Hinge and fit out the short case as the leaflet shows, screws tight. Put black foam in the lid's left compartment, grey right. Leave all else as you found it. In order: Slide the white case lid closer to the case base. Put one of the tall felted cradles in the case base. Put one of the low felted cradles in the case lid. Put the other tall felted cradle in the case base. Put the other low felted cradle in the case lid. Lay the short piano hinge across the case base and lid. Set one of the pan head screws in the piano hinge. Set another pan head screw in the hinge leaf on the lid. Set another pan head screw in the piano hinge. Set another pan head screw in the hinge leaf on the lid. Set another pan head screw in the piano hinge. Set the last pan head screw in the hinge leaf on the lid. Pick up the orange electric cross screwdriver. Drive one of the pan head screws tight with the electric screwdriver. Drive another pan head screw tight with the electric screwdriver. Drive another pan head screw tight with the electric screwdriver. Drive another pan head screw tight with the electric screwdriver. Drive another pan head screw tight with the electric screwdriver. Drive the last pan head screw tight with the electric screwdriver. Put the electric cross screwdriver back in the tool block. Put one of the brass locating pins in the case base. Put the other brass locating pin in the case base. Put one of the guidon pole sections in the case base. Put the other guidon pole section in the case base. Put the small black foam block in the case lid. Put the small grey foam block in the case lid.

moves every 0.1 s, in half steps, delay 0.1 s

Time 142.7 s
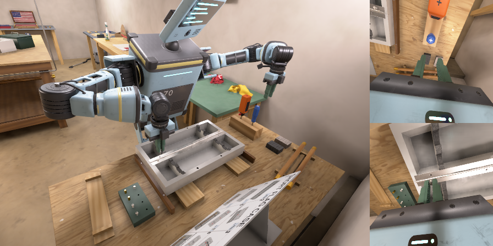C532 R483633398500600500581500559008e409568378 L617596472500600500580500560028e614556548

R500502500
hold
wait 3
R499506502
R498514506
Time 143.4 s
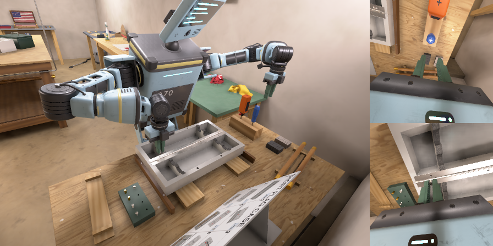C532 R483633398500600500580500559008e409569379 L617596472500600500580500560028e614556548

R496518505
R497518501
R500514500
R500510500
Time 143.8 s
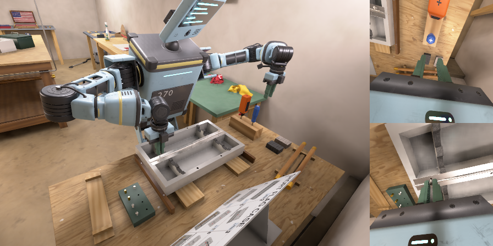C532 R482637399500600500580500559008e409571378 L617596472500600500580500560028e614556548

R500508500
R500508500
R500508500
R500508500
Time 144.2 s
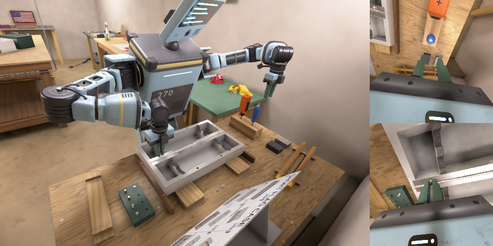C532 R482639399500600500580500559008e409571378 L617596472500600500580500560028e614556548

hold
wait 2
R500500500
R500502500500500500510
R500502500500500500509
